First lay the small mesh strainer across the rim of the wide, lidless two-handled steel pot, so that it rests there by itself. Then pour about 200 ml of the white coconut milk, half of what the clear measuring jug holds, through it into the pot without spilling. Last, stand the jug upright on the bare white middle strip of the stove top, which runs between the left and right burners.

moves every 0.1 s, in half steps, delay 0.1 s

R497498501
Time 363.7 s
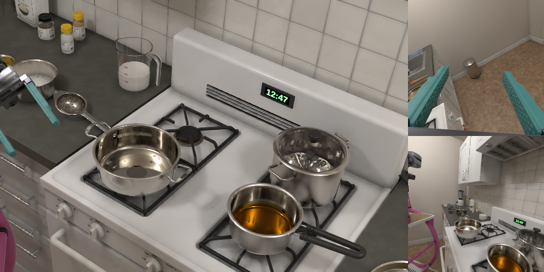C538 R437682472562529427423542452080e304634515

R499498502
R507502509502498501500
R518510520506494502500
R529520535509490506500
R542528551512486509500
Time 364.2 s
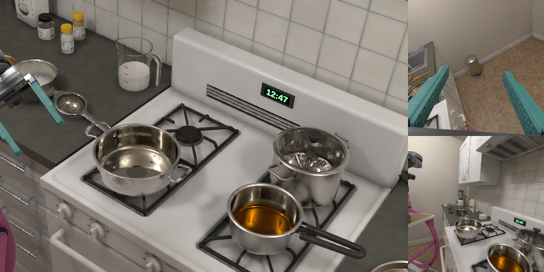C538 R440684476564533431424543450080e307633513

R553536568515484510500
R559544585519480512500
R562554604520476514500
R562562621523474518500
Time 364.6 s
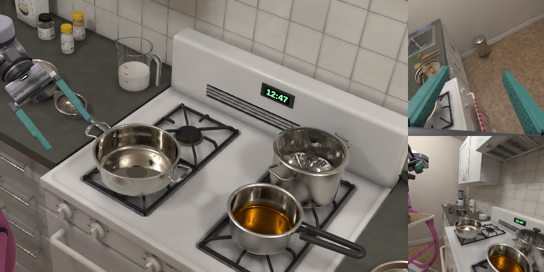C538 R452693493569547445428543445080e320628509

R559570639525472518500e594476479
R552574658526470521500e603480485
R539580674527470524500
R525586688528470526500
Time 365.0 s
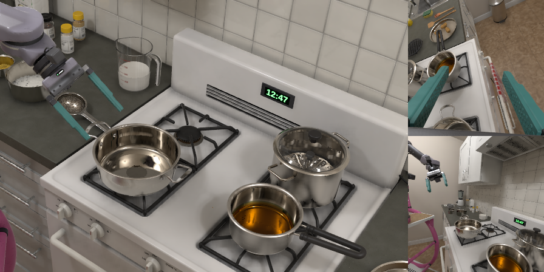C538 R463709525569565469433542439080e341624507

R509590697528470526500
R491592703528470528500
R471592704527472530500
R456592700525474529500e598518558
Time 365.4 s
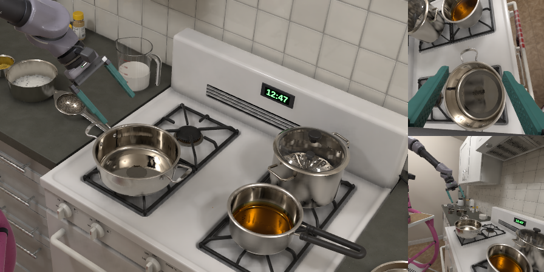C538 R462729566558581496437541434080e364624514

R440590691523476528500e585524568
R427586680521478530500e575528572
R418580665519480529500e566532573
R414574647518484526500e554532571
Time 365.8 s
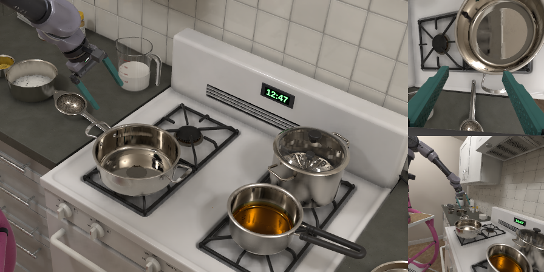C538 R451745599541590513439538431080e378628525

R412568631515486523500e546534568
R417560612513488522500e536532561
R424550590510490519500e526530553
R435540571507492516500e519526544
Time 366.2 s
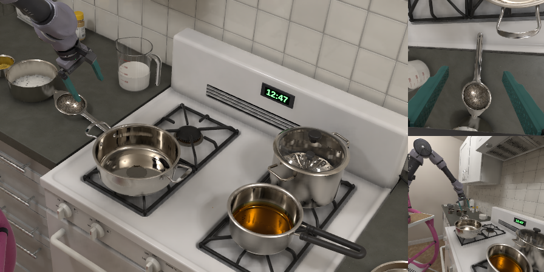C538 R432760627523594526439534428080e389637543

R449528553506494511500
R465520534503496508500
R478510517
R491502507502500501500
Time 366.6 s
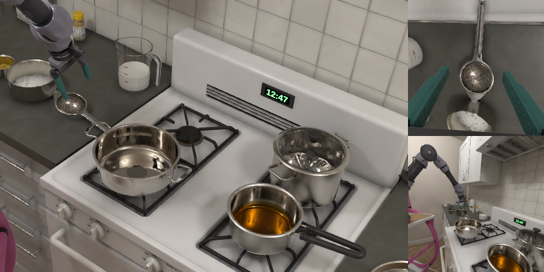C538 R424765636516595528439532427080e391640549

hold
hold
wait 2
R499496497
hold
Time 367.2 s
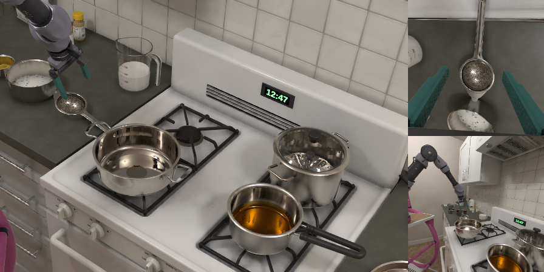C538 R424765636516594529439533428080e391640548

R497496497
hold
hold
hold
R501510503500500500460
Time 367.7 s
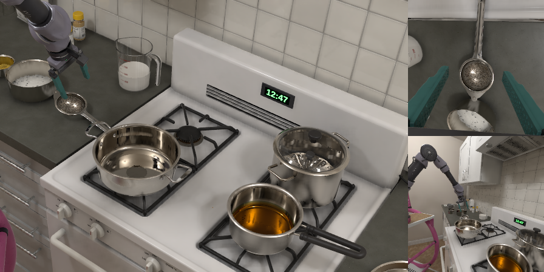C538 R424765636516594529439533428080e390640548

R504526506500500500460
R511550511500500500460
R516568515500498500464
R517580517
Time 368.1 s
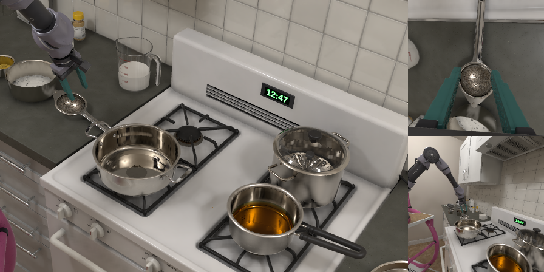C538 R426775638516594529440533427039e394645555

R517580517
R513570516
R512556513
R508546512
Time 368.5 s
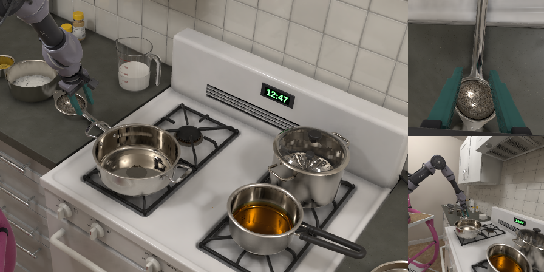C538 R429790641516594529440532427039e399654565

R507538509499500497500
R505530509
R502524507
R500514504
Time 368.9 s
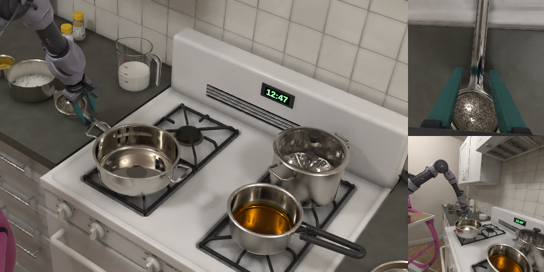C538 R431797643517594528440533427039e400658569

hold
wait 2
R499496497500500500461
hold
hold
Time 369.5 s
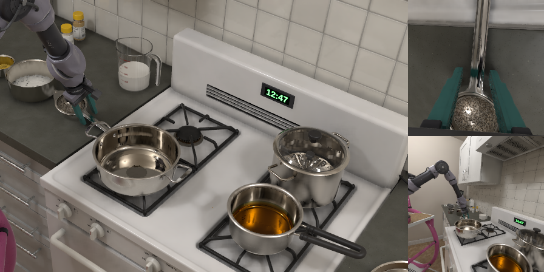C538 R431798644517594528440533427039e400660571

hold
hold
hold
hold
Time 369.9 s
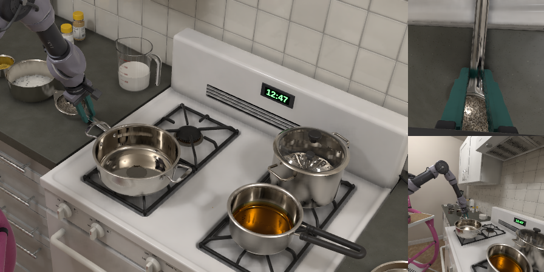C538 R431798644517594528440533427021e400660571

hold
R500486500
R500470500499500497500
R501444496496500494500
R501422492494500493500
R508404484492500493500
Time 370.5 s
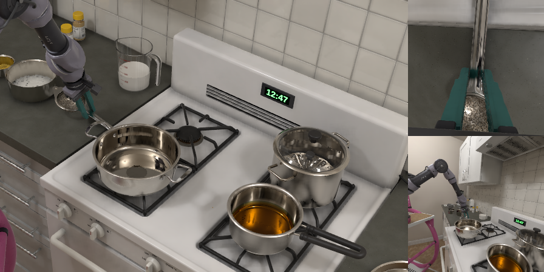C538 R431790643519594527441533426021e396654566

R516398476491500490500
R520396471489500489500
R525398465491500490500
R536420447492500493500
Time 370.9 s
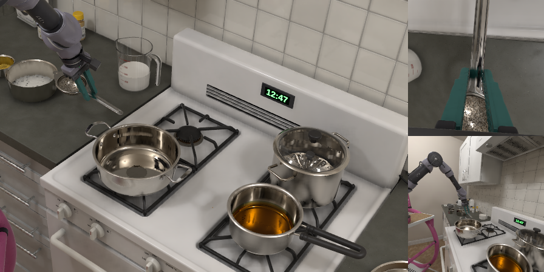C538 R435769639526594521444532424021e391644556

R549446429494500493500
R559476416
R561494410497500497500
R564506409
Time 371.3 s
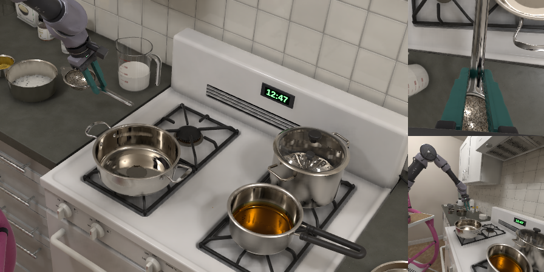C538 R444760626529594518445532423021e390639547

R563506411
R563506411499502497500e515494463
R561506410e514494465
R561506410499500497500
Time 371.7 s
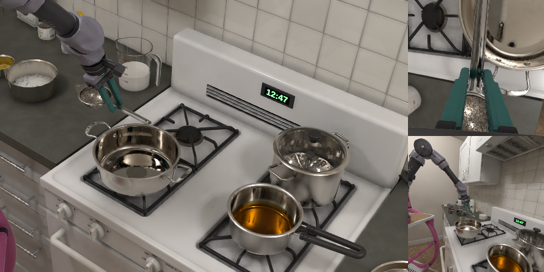C538 R459762605531594516445531423021e395637537

R564506409498500499500
R559504416498500499500
R551504425498500499500
R536502446499500497500
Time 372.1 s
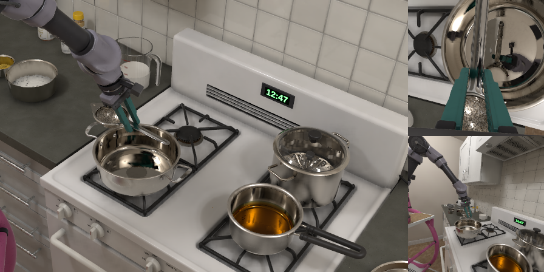C538 R472763587531594515445531422021e400638528

R524502466
R510500487
R501498496
hold
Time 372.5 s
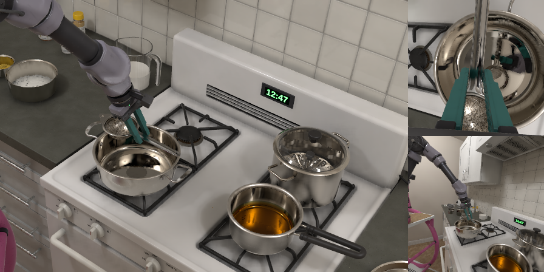C538 R477764581532594515445531422021e402638526

hold
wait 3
R497496503
hold
hold
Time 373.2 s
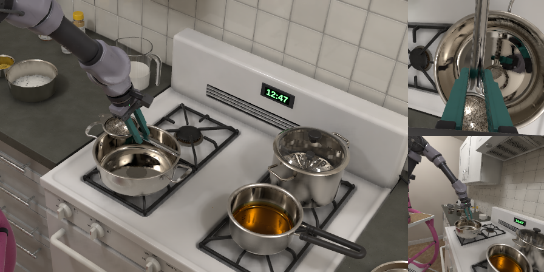C538 R477764581532594515445531422021e402638526

hold
R496510499
R496524499
R499538497
R499542497
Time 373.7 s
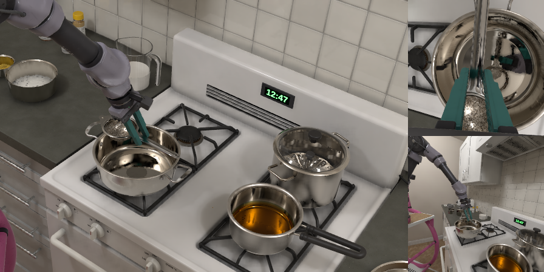C538 R476767581532594515445531422021e403639527

R499536497
R498524499
R497518501
R498514499
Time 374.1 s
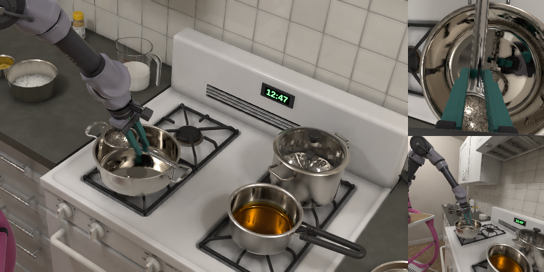C538 R477774580532594515445531422021e406642530

hold
hold
R497498501
hold
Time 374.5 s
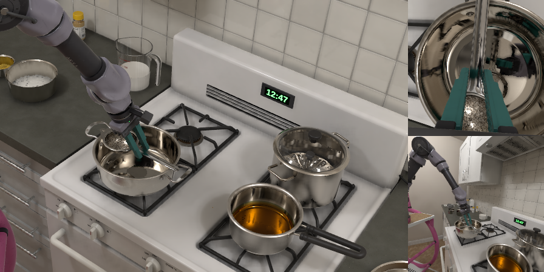C538 R477777580532593515445531422021e407642531

R497498501500500500529
hold
hold
hold
hold
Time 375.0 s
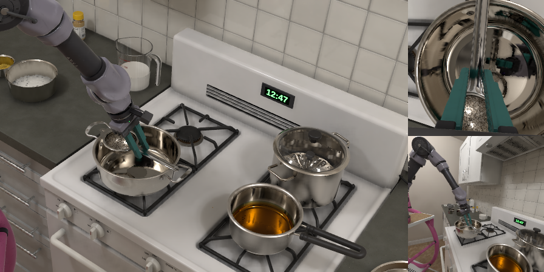C538 R477777580532594515445531422035e407643532

R498498499
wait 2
R493486497
R489470496
R480444492
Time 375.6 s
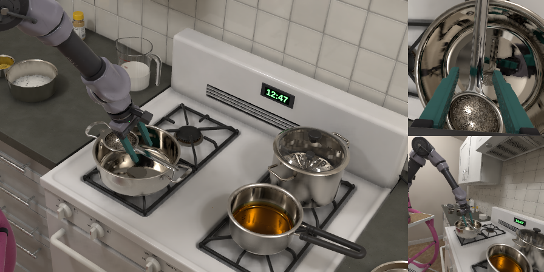C538 R476775580532594515445531422050e406641530

R475430497502502501500
R477434519507510505500
R486454546513520510500
R493474568516526513500
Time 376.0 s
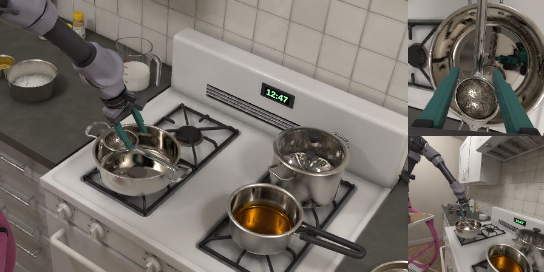C538 R472764581531594516443532425050e399636525

R496488576518528514500
R498496581520528514500
R499496579520530514500
R502494578520530514500
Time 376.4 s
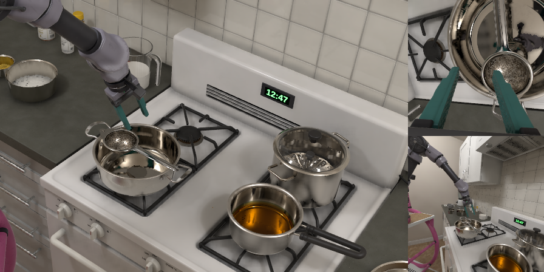C538 R472761596526594522426534442050e402639528

R499492579520528514500
R502494578520528514500
R499494579519530512500
R502494578519530512500
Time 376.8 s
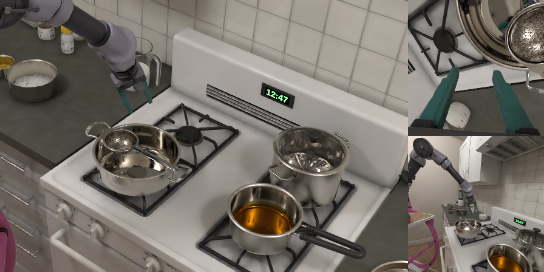C538 R472760614521593531411532467050e407644536

R501492580521528513500
R503494579520528514500
R501496584520530514500
R502502589520530514500
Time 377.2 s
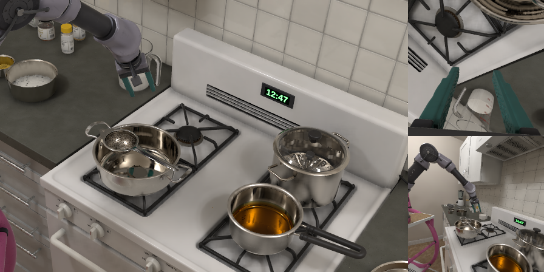C538 R473759631520590539404525491050e410649543

R502504593521530513500
R502506593519528512500
R501506595519528512500
R503508596521530513500
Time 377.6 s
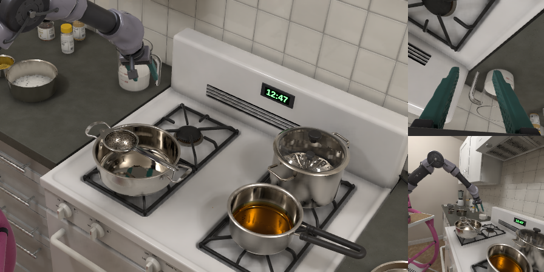C538 R474760648521586546402517512050e412654551

R504506594521530513500
R503506589519528512500
R503504581517524511500
R501504558514518508500
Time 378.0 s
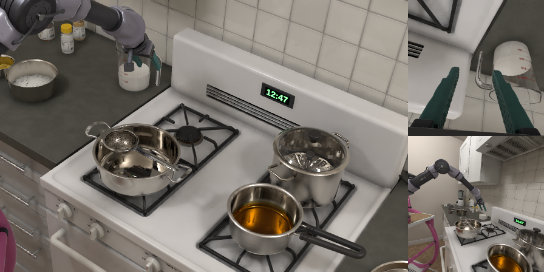C538 R475763670523581554407503536050e412665566

R501502537509512506500
R499498514
R499496504
hold
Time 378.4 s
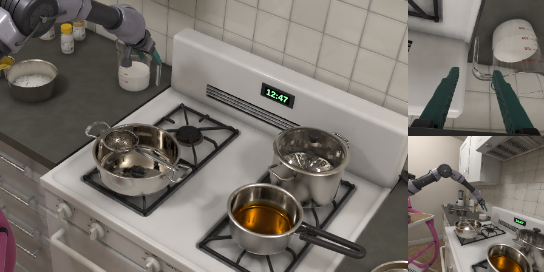C538 R475763677524579556410498543050e411668570

hold
hold
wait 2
R500498494
hold
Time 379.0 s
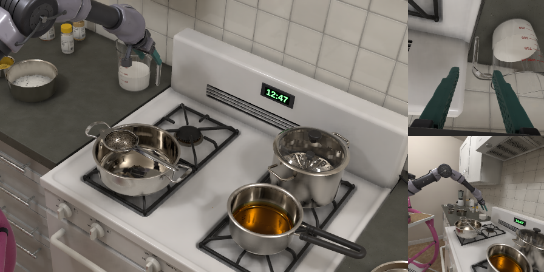C538 R475763677524579556410498543050e411668569

hold
hold
R498496499
R499500502500500500481
R502508505502500501500
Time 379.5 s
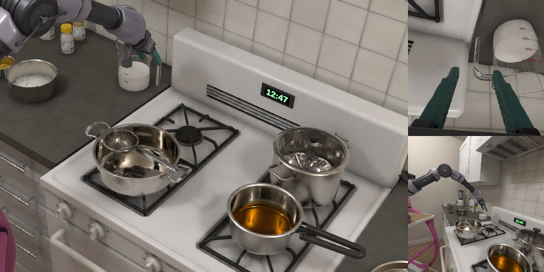C538 R475763677524579556410498543050e412668569

R506520513
R513532522501502503500
R514542531501502503500
R514544529
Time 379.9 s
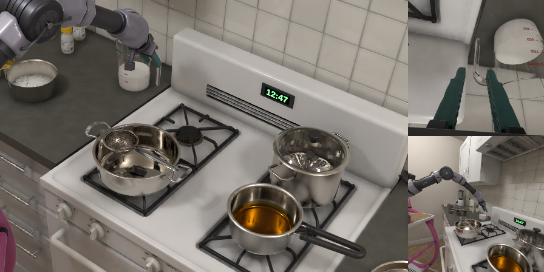C538 R478770681523579557410496543031e415675573

R511538526502500501500e511546528
R510532523
R506528522
R507526520
